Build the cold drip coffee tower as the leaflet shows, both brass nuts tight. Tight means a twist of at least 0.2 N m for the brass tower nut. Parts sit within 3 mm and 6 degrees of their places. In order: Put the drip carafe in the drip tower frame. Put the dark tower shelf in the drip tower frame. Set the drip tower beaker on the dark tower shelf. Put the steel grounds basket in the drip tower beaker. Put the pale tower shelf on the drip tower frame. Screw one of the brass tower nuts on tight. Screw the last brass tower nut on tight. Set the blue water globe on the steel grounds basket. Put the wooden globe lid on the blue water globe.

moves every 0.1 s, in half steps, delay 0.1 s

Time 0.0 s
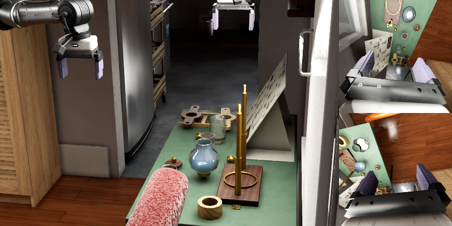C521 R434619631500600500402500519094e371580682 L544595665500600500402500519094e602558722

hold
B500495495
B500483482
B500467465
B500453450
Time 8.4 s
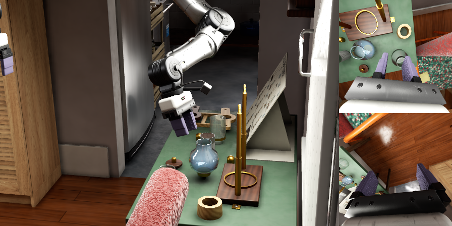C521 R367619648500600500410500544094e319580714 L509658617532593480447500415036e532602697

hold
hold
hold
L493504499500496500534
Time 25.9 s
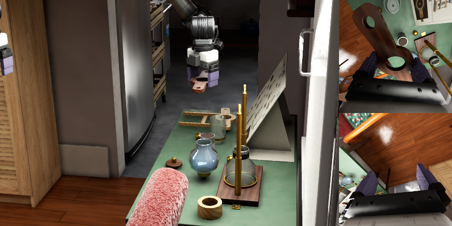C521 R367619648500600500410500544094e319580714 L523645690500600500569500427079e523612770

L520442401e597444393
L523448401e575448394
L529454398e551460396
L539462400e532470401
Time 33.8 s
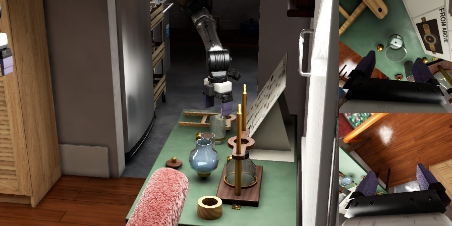C521 R367619648500600500410500544094e319580714 L537681717500600500556500417089e521601789

hold
hold
L500506500500500500489
L500514500
L497530500500502500500
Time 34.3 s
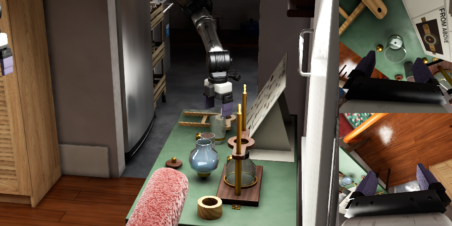C521 R367619648500600500410500544094e319580714 L537682717500600500556500417089e521601789

L499542501
L500548500
L500546500
L499536499499500499500
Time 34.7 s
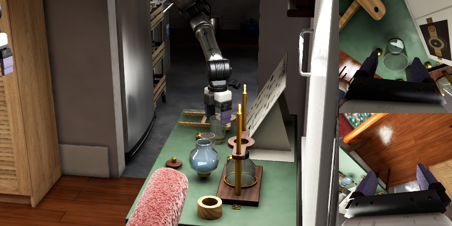C521 R367619648500600500410500544094e319580714 L537690717500600500555500417078e519605787

L500524500
hold
hold
hold
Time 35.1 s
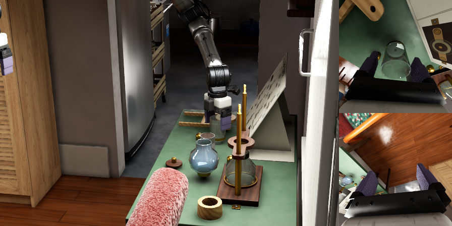C521 R367619648500600500410500544094e319580714 L537694717501600500555499417078e518607785

L500500500500500500467
hold
hold
hold
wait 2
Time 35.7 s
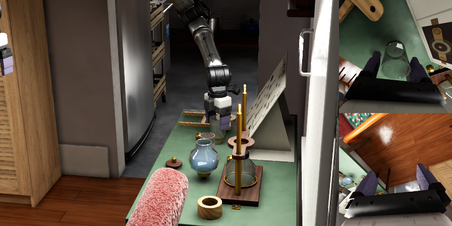C521 R367619648500600500410500544094e319580714 L537694717501600500555499417064e518607785

hold
hold
L500496500
L500486500
L499470499
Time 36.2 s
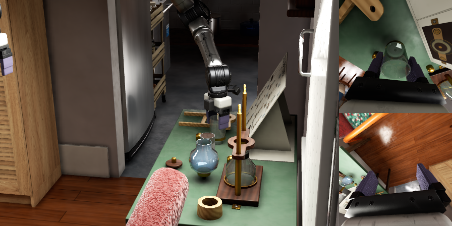C521 R367619648500600500410500544094e319580714 L537694717501600500555499417057e518607785

L499452496e515478513
L497438480
L495430455
L488430431
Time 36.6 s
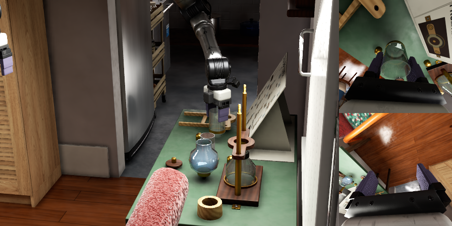C521 R367619648500600500410500544094e319580714 L536686715501600500555499417056e520603787

L483434415
L482436408
L482436405e536516428
L483436404e534514421
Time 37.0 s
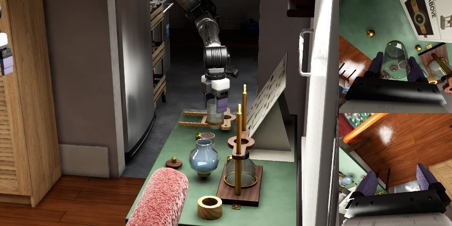C521 R367619648500600500410500544094e319580714 L533672699501600500555499417056e526606778

L483436404e532514415
L485440402e529516410
L491442402e527512403
L500446401e525506400
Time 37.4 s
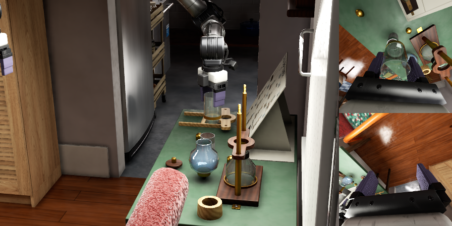C521 R367619648500600500410500544094e319580714 L530659680501600500555499417056e532609761

L509450398e523498395
L522458397
L536468400
L550482405
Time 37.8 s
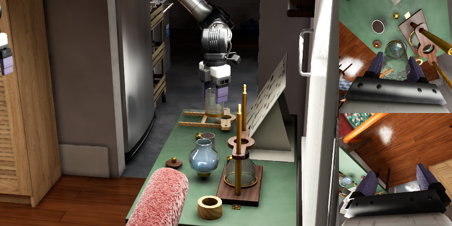C521 R367619648500600500410500544094e319580714 L531649659501600500555500417056e537609740

L560492410
L561504420
L557514432
L541522454
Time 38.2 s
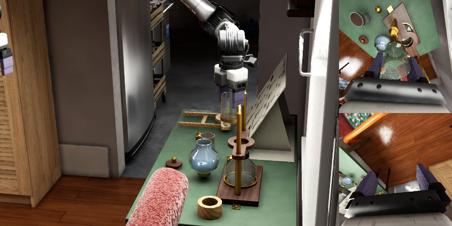C521 R367619648500600500410500544094e319580714 L542647640500600500555500417056e539605722

L524528473
L510526490e497498489
L503518497e500498497
L500506500
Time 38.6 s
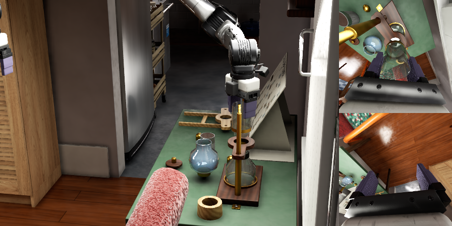C521 R367619648500600500410500544094e319580714 L548652633500600500555500417056e539604715

hold
hold
hold
hold
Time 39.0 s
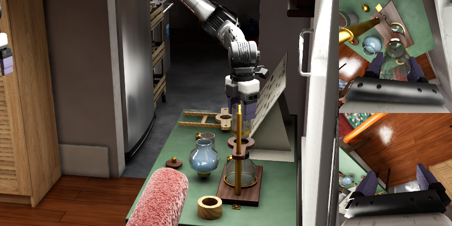C521 R367619648500600500410500544094e319580714 L548653633501600500555499417056e539603715

L500502500
L500508500
L500514500
L501518501
L501520501500498500500
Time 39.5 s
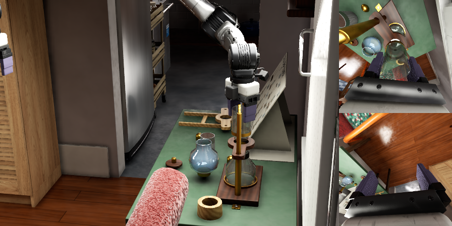C521 R367619648500600500410500544094e319580714 L548655633501600500555500416056e538604715

L501520501
L500518500
L500516500
L500512500
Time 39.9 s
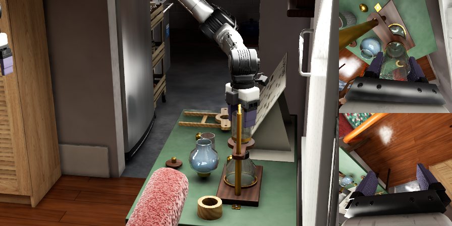C521 R367619648500600500410500544094e319580714 L548659634501600500556500417056e537605714

L499508499
hold
hold
hold
L501500501500500500521
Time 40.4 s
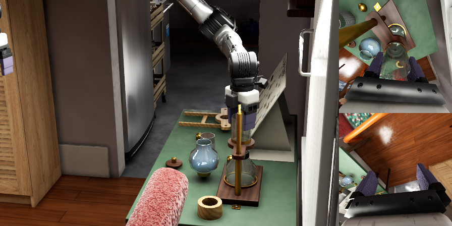C521 R367619648500600500410500544094e319580714 L548660634501600500556499417056e536606714

hold
hold
hold
hold
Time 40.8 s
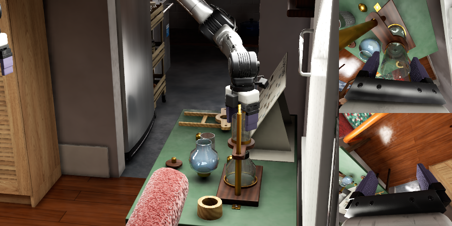C521 R367619648500600500410500544094e319580714 L548660634501600500556499417076e537606714

hold
L500494500
L500484500
L501466499
L501446499
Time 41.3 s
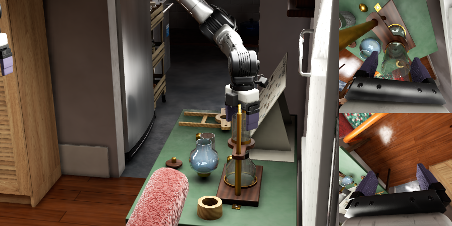C521 R367619648500600500410500544094e319580714 L548659634501600500556499417077e537605715

L494440506
L483450520
L466468542
L449484565e504512564
